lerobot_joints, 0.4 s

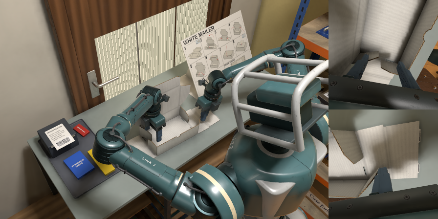R joints 108 45 -119 112 -81 58 -118, 429 -150 34, 5 20 -98, 0 -98 -20, 0. L joints 103 27 -108 94 102 -78 -26, 470 93 71, -1 -1 -100, -100 0 1, 68. Torso joints 392. Base. Camera -204 578 1059, 54 -44 -72, -62 -78 1
{"right_j1.pos": 107.6, "right_j2.pos": 44.6, "right_j3.pos": -119.4, "right_j4.pos": 112.1, "right_j5.pos": -81.2, "right_j6.pos": 58.5, "right_j7.pos": -117.9, "right_grip.pos": 0, "left_j1.pos": 103.3, "left_j2.pos": 26.8, "left_j3.pos": -107.6, "left_j4.pos": 94.1, "left_j5.pos": 102.4, "left_j6.pos": -77.9, "left_j7.pos": -26.2, "left_grip.pos": 62, "t1.pos": 392.2, "forward.pos": 0.0, "left.pos": 0.0, "turn_left.pos": 0.0}

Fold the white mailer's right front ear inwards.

{"right_j1.pos": 105.4, "right_j2.pos": 36.7, "right_j3.pos": -117.0, "right_j4.pos": 107.4, "right_j5.pos": -80.5, "right_j6.pos": 57.8, "right_j7.pos": -114.4, "right_grip.pos": 0, "left_j1.pos": 101.6, "left_j2.pos": 26.4, "left_j3.pos": -108.0, "left_j4.pos": 92.6, "left_j5.pos": 103.8, "left_j6.pos": -78.1, "left_j7.pos": -27.8, "left_grip.pos": 61, "t1.pos": 391.6, "forward.pos": 0.0, "left.pos": -0.1, "turn_left.pos": 0.0}
